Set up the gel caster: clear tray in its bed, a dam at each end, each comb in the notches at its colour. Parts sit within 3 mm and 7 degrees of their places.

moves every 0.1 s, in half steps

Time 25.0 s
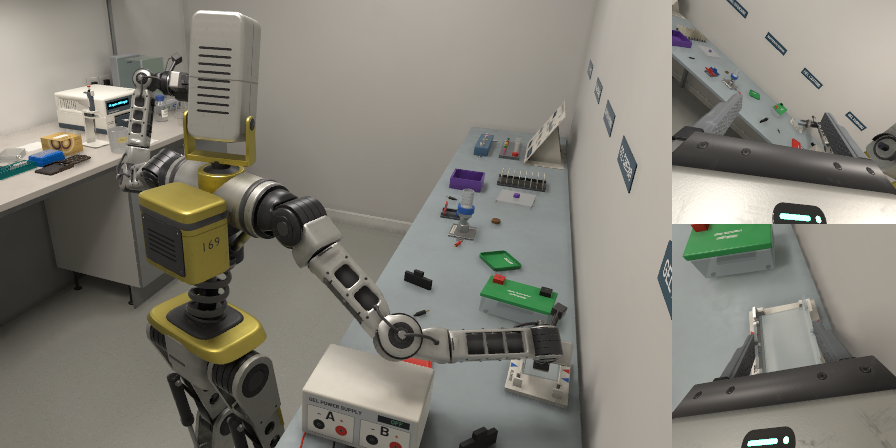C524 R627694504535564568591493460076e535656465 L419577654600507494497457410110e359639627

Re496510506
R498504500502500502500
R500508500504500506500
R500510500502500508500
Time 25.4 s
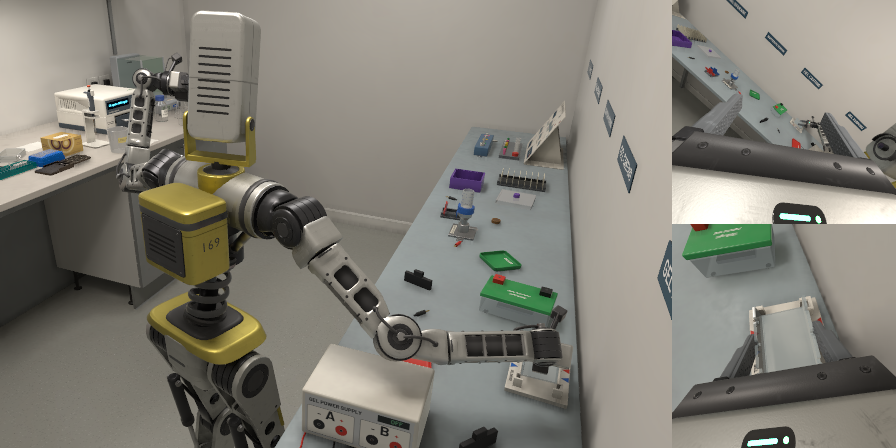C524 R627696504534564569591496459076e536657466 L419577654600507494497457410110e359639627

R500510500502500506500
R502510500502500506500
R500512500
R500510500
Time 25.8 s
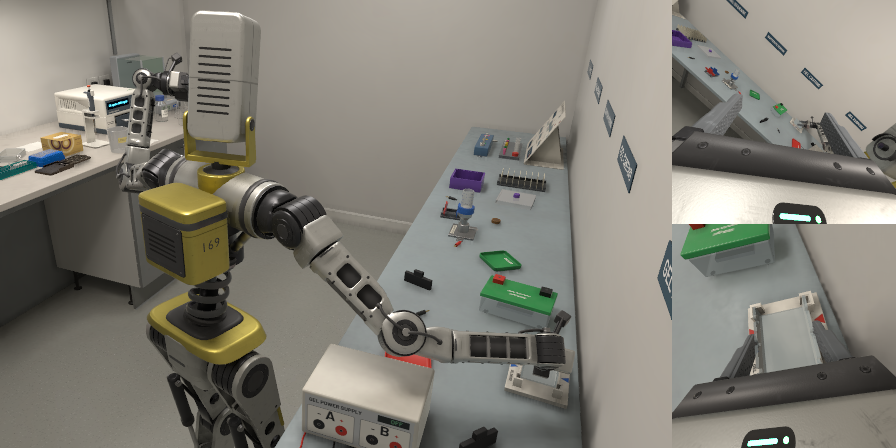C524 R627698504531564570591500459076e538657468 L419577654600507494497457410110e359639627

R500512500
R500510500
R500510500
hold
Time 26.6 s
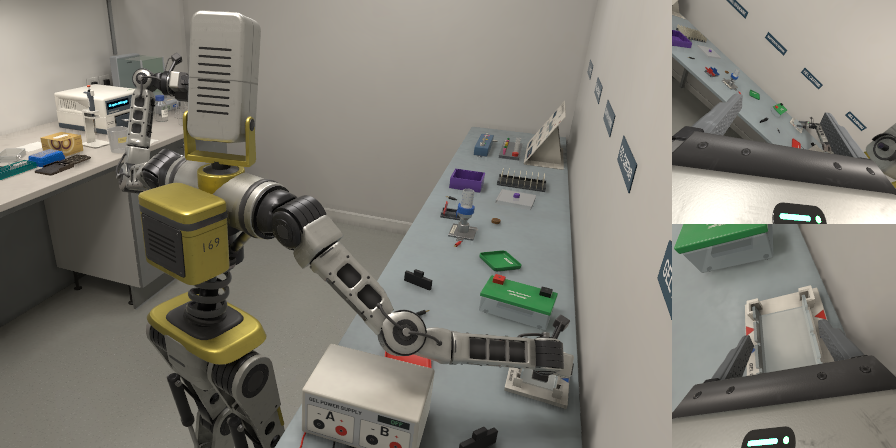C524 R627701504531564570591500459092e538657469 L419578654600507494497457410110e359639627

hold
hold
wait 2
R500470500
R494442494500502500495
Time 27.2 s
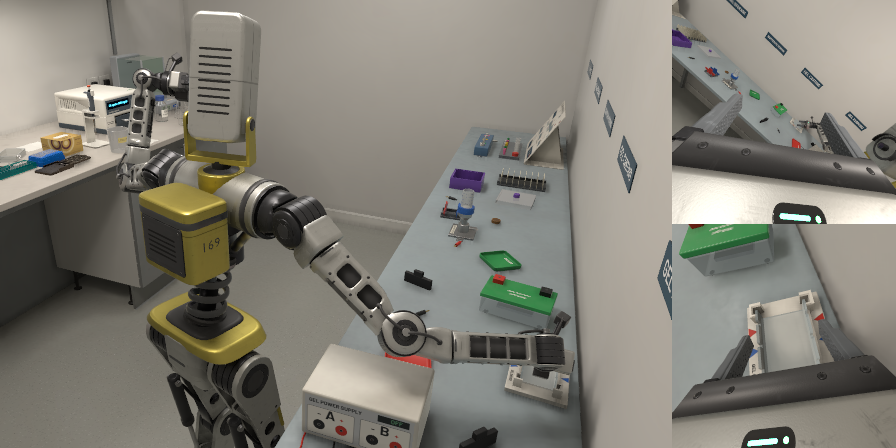C524 R627696504532564570591500459092e538657468 L419577654600507494497457410110e359639627

R475436473496508504500
R455446451494514508493
R442464437490518508500e434508442
R434482430488522510493
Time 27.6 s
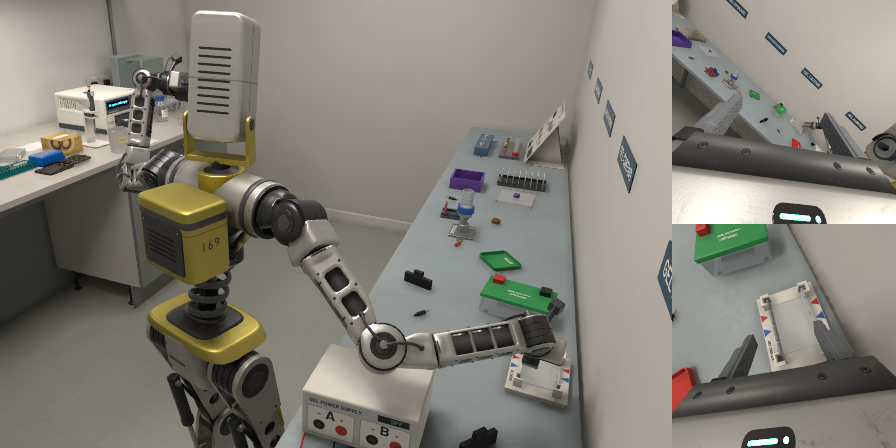C524 R616686493536570562586501449072e527656455 L419577653600507494497457410110e359639627

R430488424490524512500
R430488424490524512493
R430490424488524510500
R430490424488524510493e431504472
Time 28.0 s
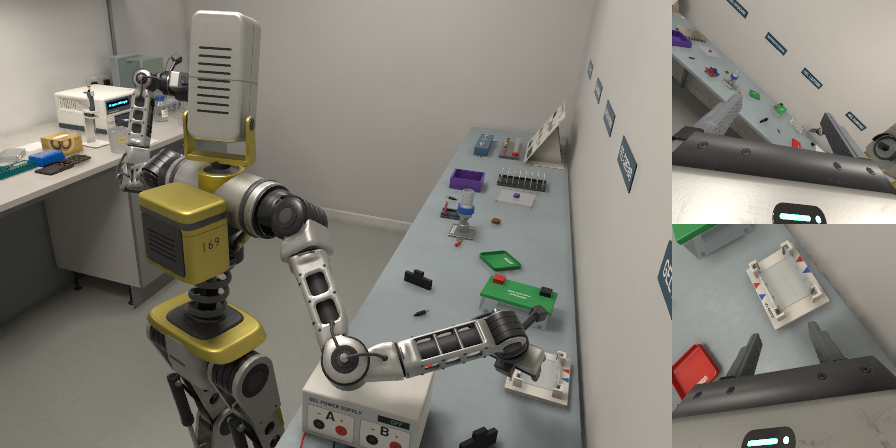C524 R601683476540578548575503433058e511657445 L419578654600507494497457410110e359639627

R428490424488524512500e433502478
R428492424488524512493
R428492424488522512500
R428494424488522512493
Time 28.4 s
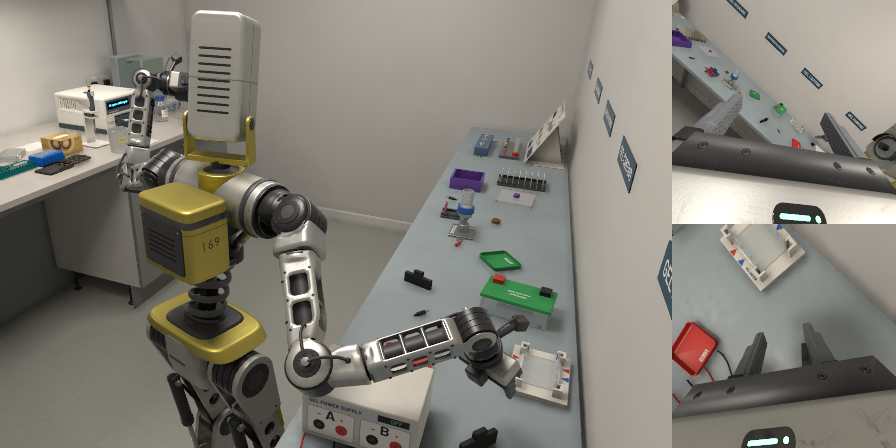C524 R585681459540585534561502421044e496657440 L419577654600507494497457410110e359639627

R428500426488524512500
R432508428490522510500
R451522447492516508500
R471532471496508506500
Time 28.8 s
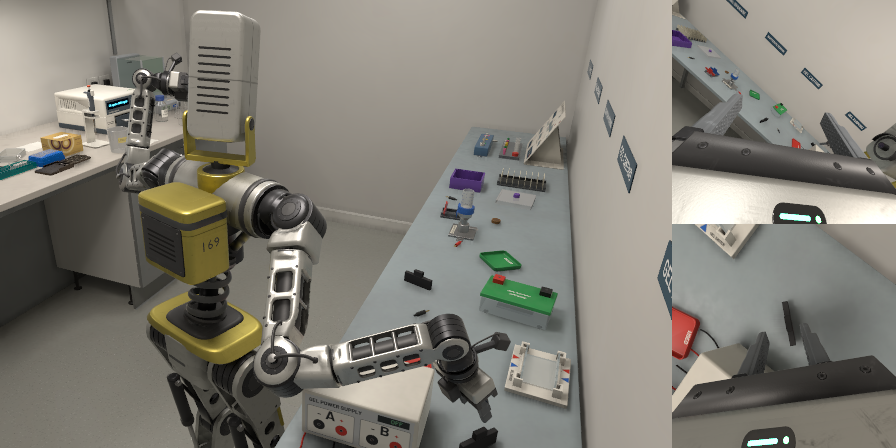C524 R572684446539590522549500413044e483655439 L418577653600507494497457410110e359639627

R488524488498504502500e488512508
R496510496498502500497
R500502500500500500500
R500500500
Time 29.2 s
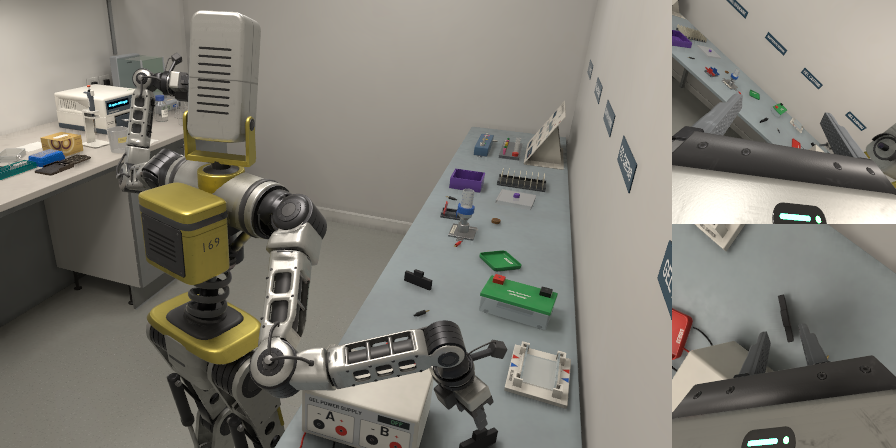C524 R571686445538590521548500412041e481657440 L419577654600507494497457410110e359639627

hold
hold
R512526506
R524550509
R526556511
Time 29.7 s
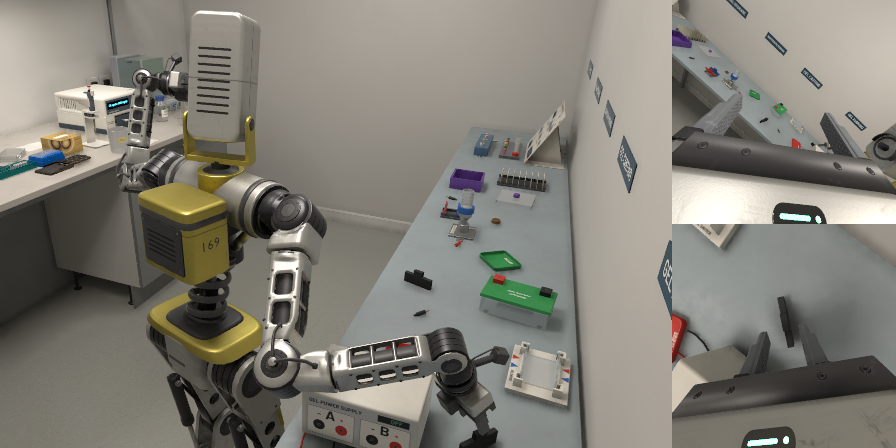C524 R574691446538590521548500412041e483658441 L419577654600507494497457410110e359639627

R522552511
R518542510
R514532506
R508518504
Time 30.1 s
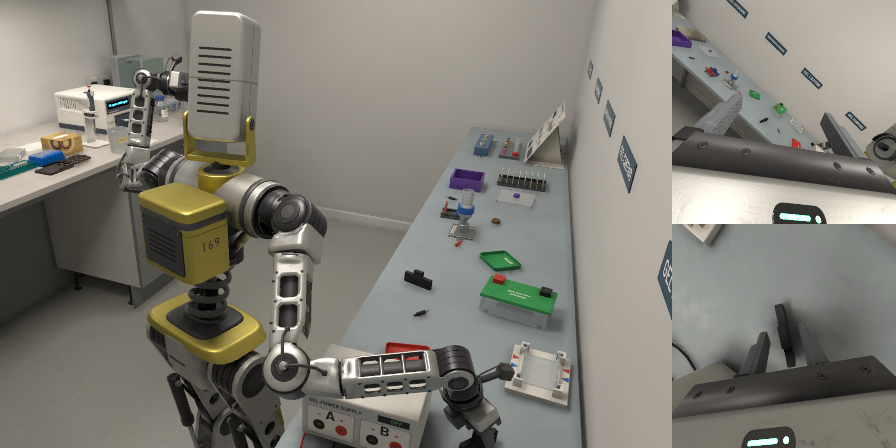C524 R578701448538590521548500412041e486661443 L419577654600507494497457410110e359639627

hold
hold
R500500500500498500460
hold
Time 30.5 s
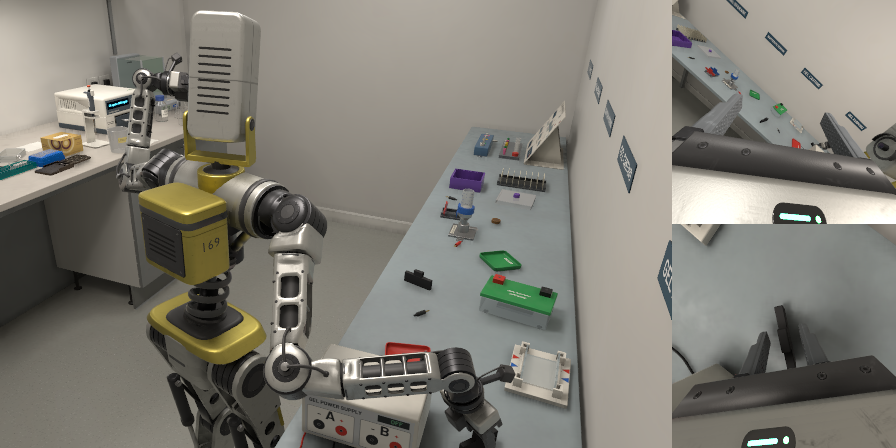C524 R579702448538590522549500413037e486661443 L419577654600507494497457410110e359639627

hold
R498500500
hold
hold
hold
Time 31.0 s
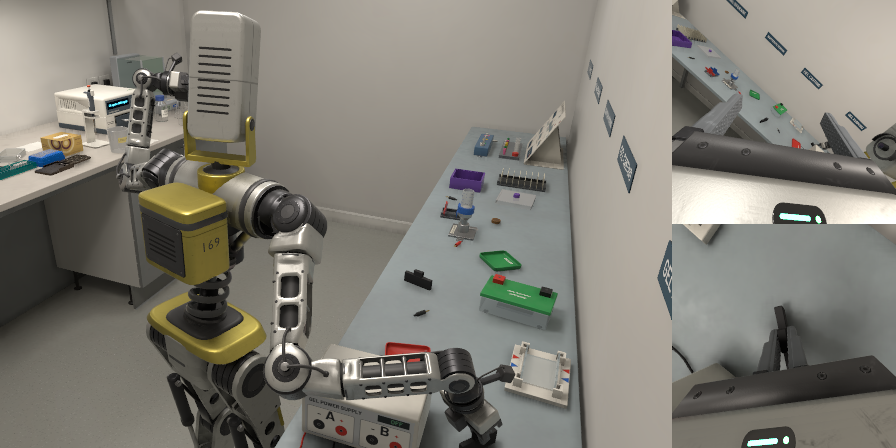C524 R578702448538590522549500413011e486661443 L419577654600507494497457410110e359639627

R502468500500502500500
R504436504
R516418516500510500500e528482487
R531416527500518502500e546484491
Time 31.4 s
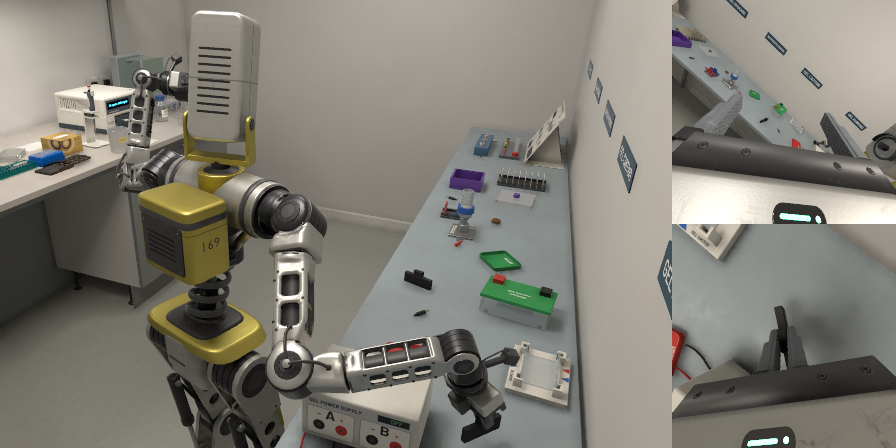C524 R580690450539590520546500411011e489658441 L418577653600507494497457410110e359639627

R547436539500526504500
R555464549500534504500
R559484552498536502500
R557494551500536502500
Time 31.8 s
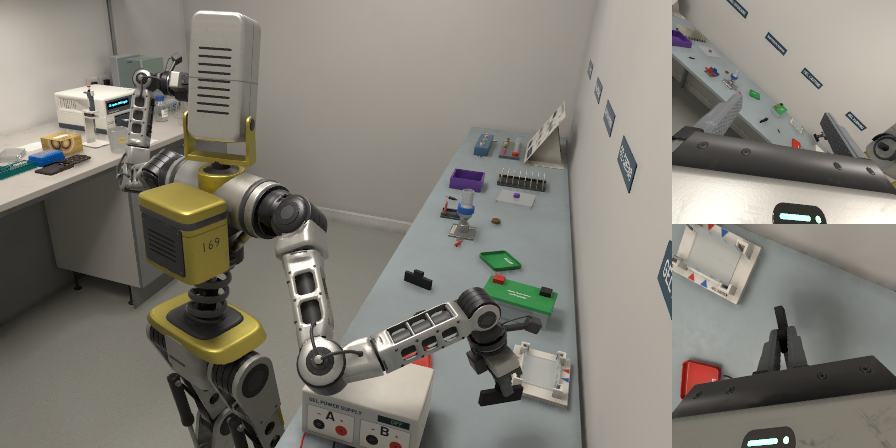C524 R591681460540591510524500403011e503655441 L419577654600507494497457410110e359639627

R557498551500536502500
R557500551500536502500
R555502551500536502500
R555500551500536504500
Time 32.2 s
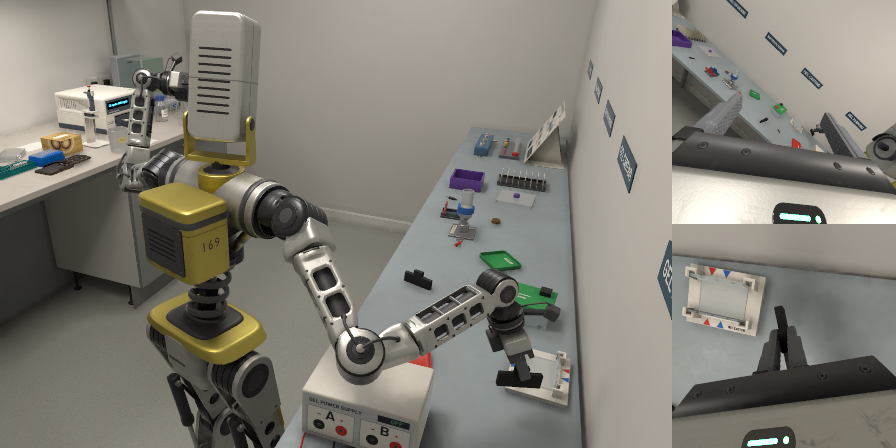C524 R604681471539592499496501400011e519652445 L419577654600507494497457410110e359639627

R555500553500536504500
R555500553502536502500
R555506553502534502500
R551512549500532502500e565464546
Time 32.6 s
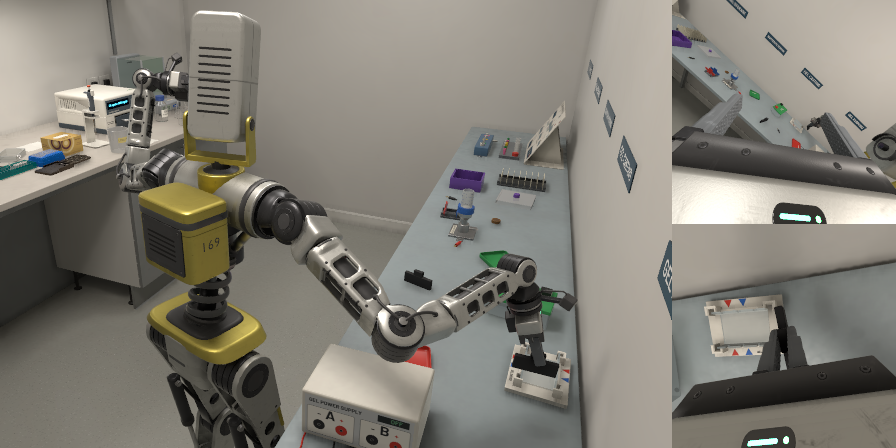C524 R616681482535593489470500405011e535644453 L419577654600507494497457410110e359639627

R535530531500522500500e539486535
R514542516502510500500
R502532506
R500512502500500500500
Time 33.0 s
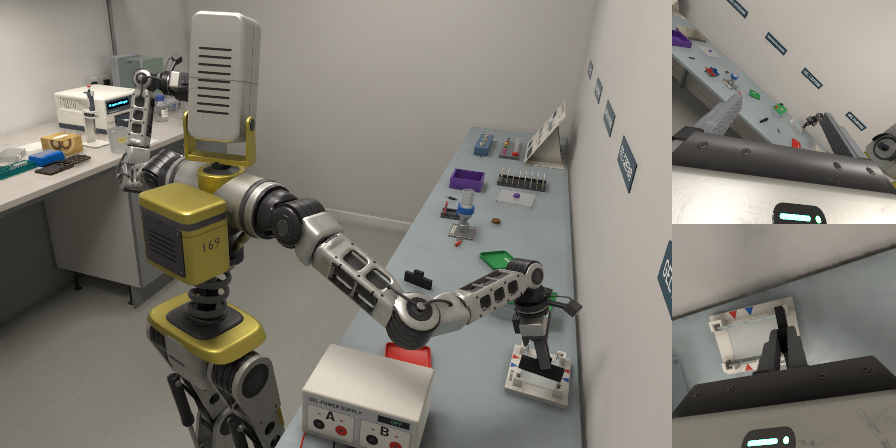C524 R621688487533593485459500409011e541643459 L419577653600507494497457410110e359639627

hold
hold
hold
R500504500
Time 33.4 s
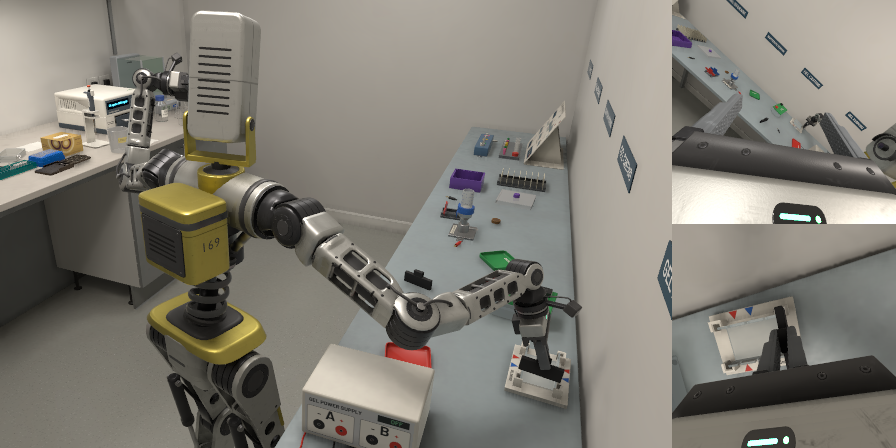C524 R621688487533593485459500409011e541643459 L419577654600507494497457410110e359639627

R500510502
R500512502
R502510500
R502508502
